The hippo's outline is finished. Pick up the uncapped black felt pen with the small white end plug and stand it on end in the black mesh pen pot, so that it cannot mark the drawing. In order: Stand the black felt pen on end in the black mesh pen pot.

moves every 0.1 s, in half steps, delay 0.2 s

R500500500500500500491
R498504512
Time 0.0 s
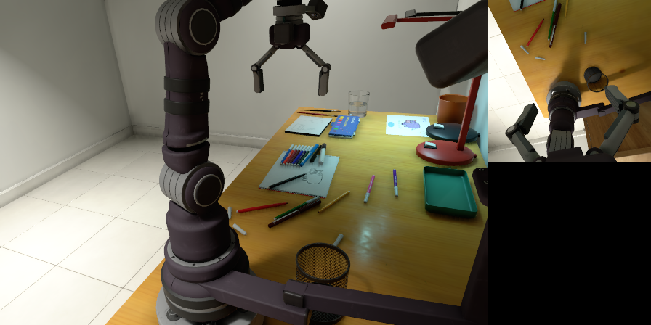C527 R517537381500600500592500461092e485508350

R496512530501502498483
R494524556504508495500
R491536579505516491480
R490550597509522489500
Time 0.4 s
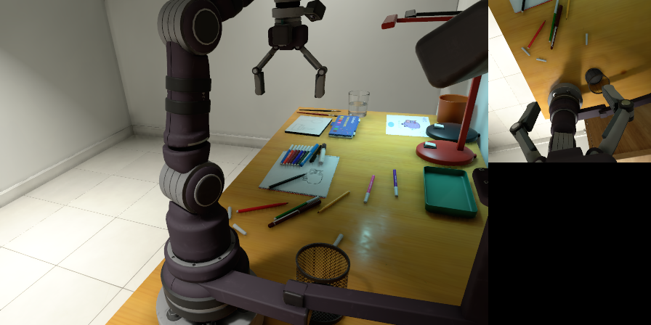C527 R517538383500600500592500461086e486508351

R487560607511526486488
R487570610514526486500
R485576608515528484486
R488582605515528484500
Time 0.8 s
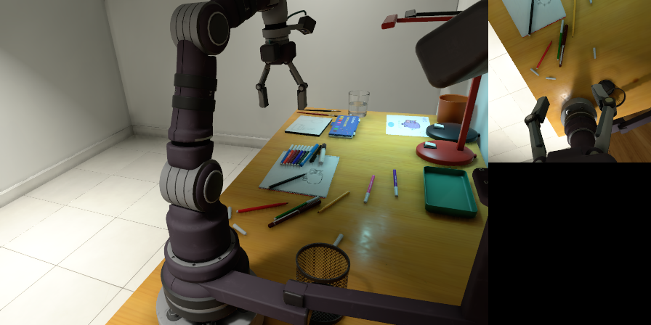C527 R515547401508600504586495449060e488509357

R489586601515528484487
R491592595517528485500
R490596589518528486487
R493602583520530485500
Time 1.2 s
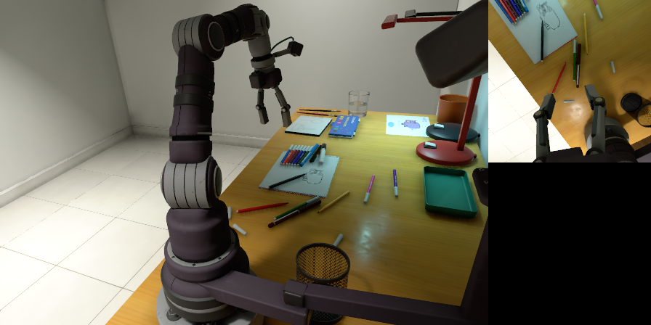C527 R513562419518598510576493435042e485514369

R492606578521530486500
R494612569521528486500
R494616562521528486500
R496618550519524489500
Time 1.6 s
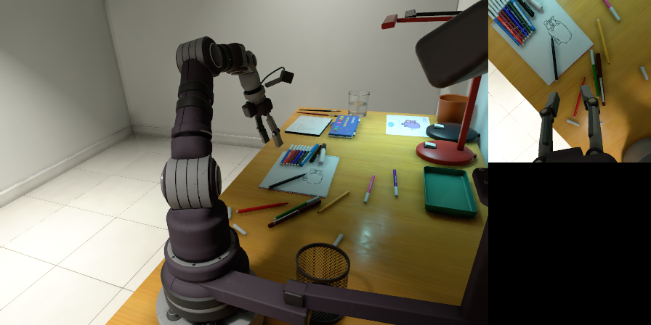C527 R511579433528595516562495422033e483522380

R496614537513516493500
R499596524508508496500
R500576513
R501548506
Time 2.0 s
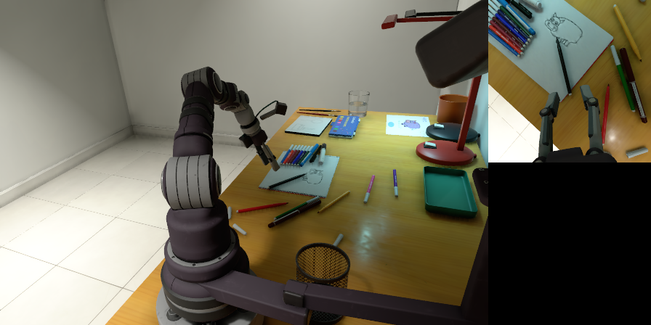C527 R510599441536591521552499414033e481535389

hold
R500508500
R500502500
hold
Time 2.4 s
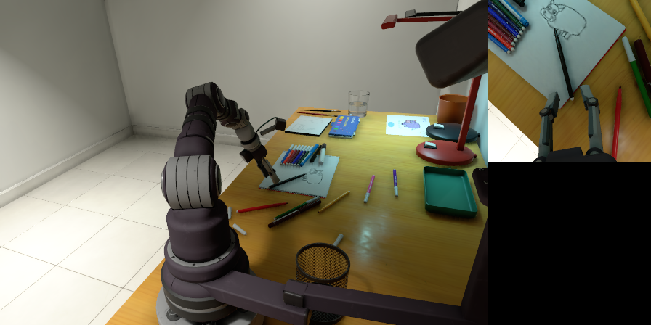C527 R510607442536591521551500414033e482541392

hold
R500512503
R500524503500500500492
R500530503
R500526500500500500484
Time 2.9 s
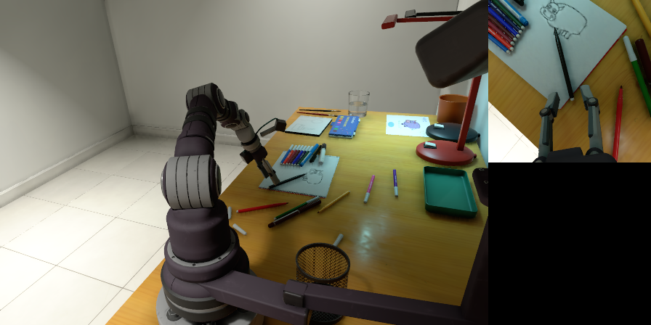C527 R510608442536591521551500414033e482542392

R500518500
R500510500
hold
hold
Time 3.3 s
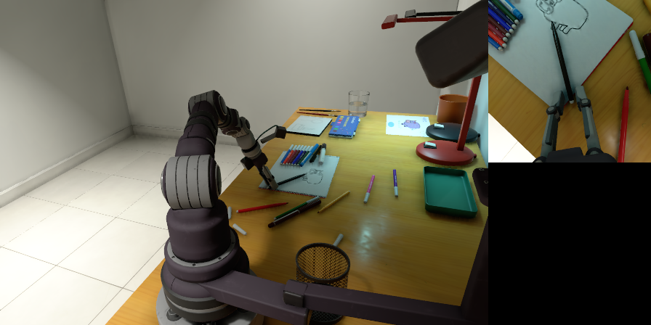C527 R510612442536591521551500414017e482545393

hold
R500500500500500500490
hold
hold
hold
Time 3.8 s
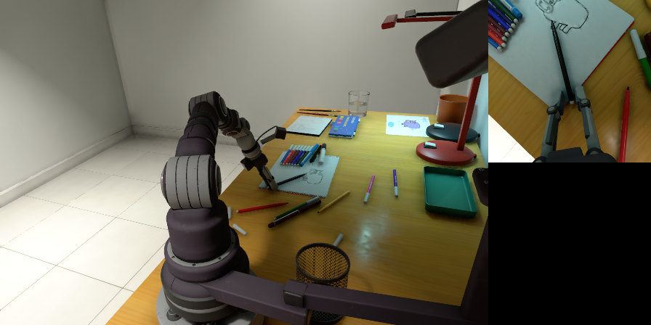C527 R510613443536591521551500414017e482546393

hold
hold
R500496500
R500488500
R500476500
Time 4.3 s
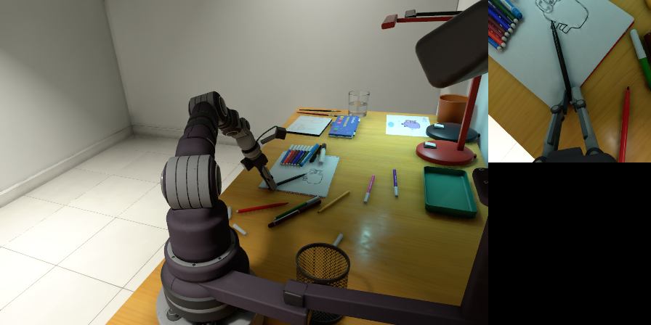C527 R510613442536591521551500414007e482546393

R500460500
R500452500
R500448500
R500460500
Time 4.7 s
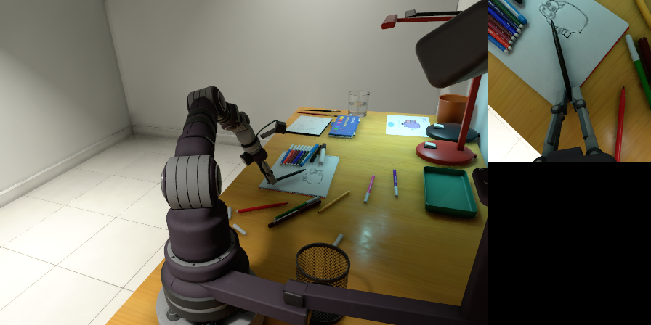C527 R510608442536591521551500414007e482543392

R500476500
hold
hold
hold
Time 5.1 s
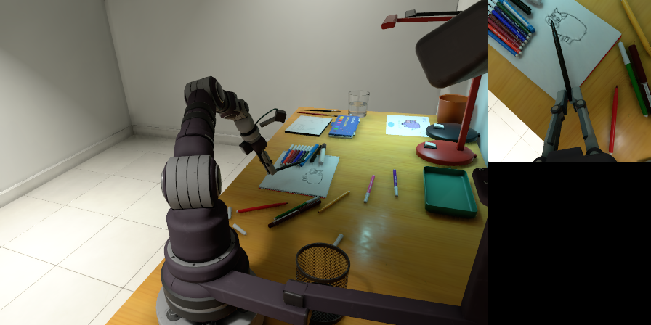C527 R510602443536591521551500414007e482539391

R504484485497498500500
R509468469493496502500
R516450451482492504500
R519444441472490506500
R519440431463486509500
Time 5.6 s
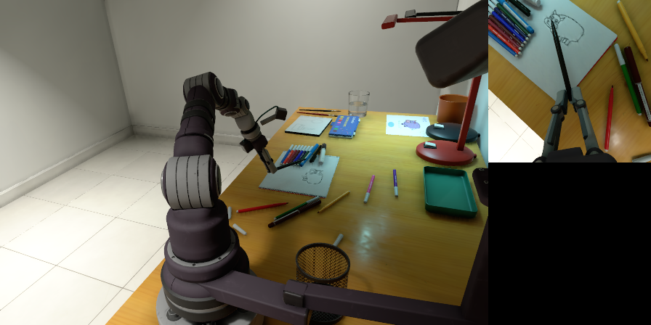C527 R511599440536591520552499415007e482536389

R517438427460484512500
R518438422459482513500
R518440420459482513500
R517442417458482515500
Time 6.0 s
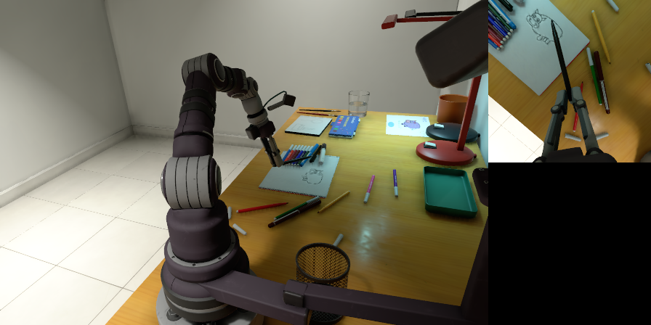C527 R514589430531595506559486420007e484528385

R516442416459484516500
R516444413461484517500
R515444410461482520500
R514448409460482522500
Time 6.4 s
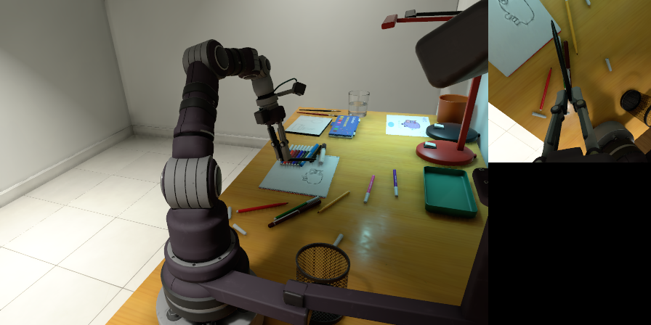C527 R517579416523596486568474432007e486523381

R514450409461482523500
R512452407461484523500
R513454406463484524500
R513458406463486527500
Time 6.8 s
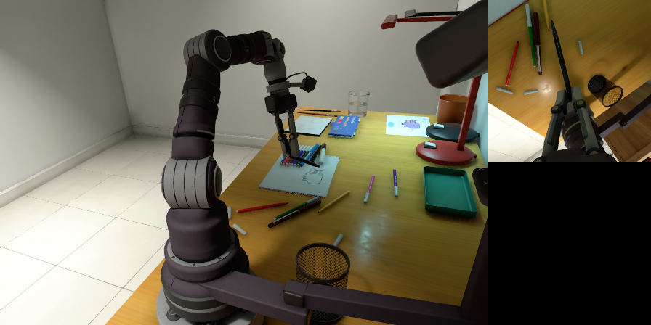C527 R520570400514593466578469446007e487519377

R511462406465486528500
R509466408465486528500
R509470408466486529500
R508474409465486531500
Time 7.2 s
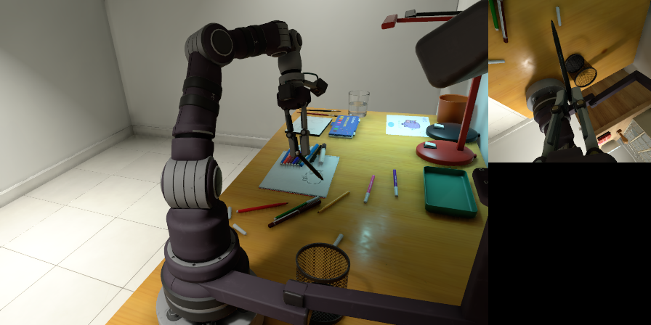C527 R522562384504586449587472460007e488517374

R507480411467488532500
R506484413468488534500
R506490413468490534500
R506496413472492532500
